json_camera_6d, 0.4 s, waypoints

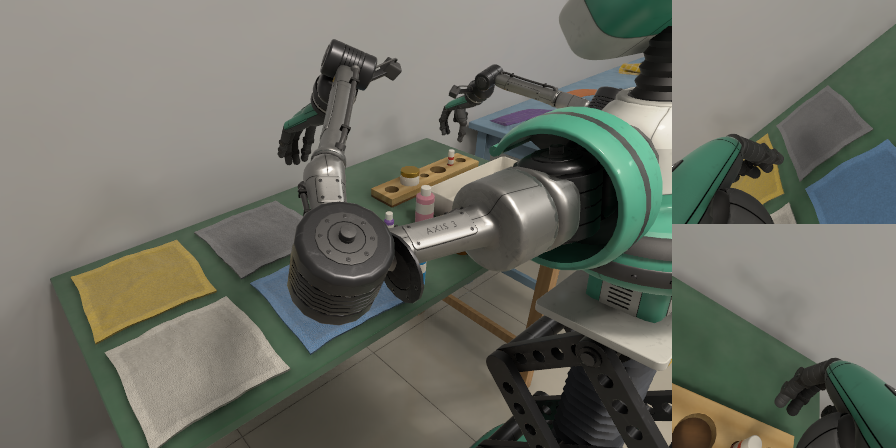R 359 -276 1487, 4 84 54, -47 -46 75, 50, tips 15 14 125, 23 79 126, 7 79 125, -10 40 66, -21 39 59. L -28 -102 856, 4 85 52, 62 39 -68, 96, tips 15 12 123, 21 -106 124, 4 -106 125, -13 -107 122, -28 -104 102. Base. Camera 694, -4 -85 -53
{"right": {"position": [0.359, -0.276, 1.487], "rotation": [-0.884, 0.278, -0.376, -0.467, -0.463, 0.754], "gripper": 0.050, "thumb": [0.015, 0.014, 0.125], "index": [0.023, 0.079, 0.126], "middle": [0.007, 0.079, 0.125], "ring": [-0.010, 0.040, 0.066], "little": [-0.021, 0.039, 0.059]}, "left": {"position": [-0.028, -0.102, 0.856], "rotation": [0.787, -0.348, 0.509, 0.616, 0.394, -0.683], "gripper": 0.096, "thumb": [0.015, 0.012, 0.123], "index": [0.021, -0.106, 0.124], "middle": [0.004, -0.106, 0.125], "ring": [-0.013, -0.107, 0.122], "little": [-0.028, -0.104, 0.102]}, "base": [0.000, 0.000, 0.000]}

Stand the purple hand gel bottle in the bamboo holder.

{"right": {"position": [0.323, -0.279, 1.420], "rotation": [-0.865, 0.295, -0.406, -0.501, -0.447, 0.741], "gripper": 0.050, "thumb": [0.015, 0.014, 0.125], "index": [0.023, 0.079, 0.126], "middle": [0.007, 0.079, 0.125], "ring": [-0.010, 0.040, 0.065], "little": [-0.021, 0.039, 0.059]}, "left": {"position": [-0.028, -0.102, 0.856], "rotation": [0.787, -0.348, 0.509, 0.616, 0.395, -0.682], "gripper": 0.096, "thumb": [0.015, 0.012, 0.123], "index": [0.021, -0.106, 0.124], "middle": [0.004, -0.106, 0.125], "ring": [-0.013, -0.107, 0.122], "little": [-0.028, -0.104, 0.102]}, "base": [0.000, 0.000, 0.000]}
